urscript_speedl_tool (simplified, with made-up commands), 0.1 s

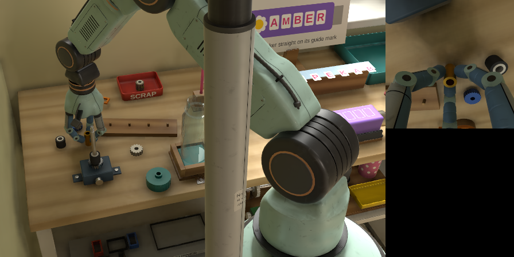R -221 860 941, 0 100 0, -85 0 52, 15, tips 0 -15 147, 13 8 147, -14 8 147. Base. Camera 889, 3 66 75, 100 -5 0

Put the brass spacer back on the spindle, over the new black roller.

speedl(in_tool([0.000, 0.000, 0.000, 0.00, 0.00, 0.00]), a=5)
rq_move(255)
set_thumb([0.000, 0.032, -0.007])
set_index([-0.042, -0.019, -0.017])
set_middle([0.040, -0.030, -0.017])
set_base([0.000, 0.000, 0.00])
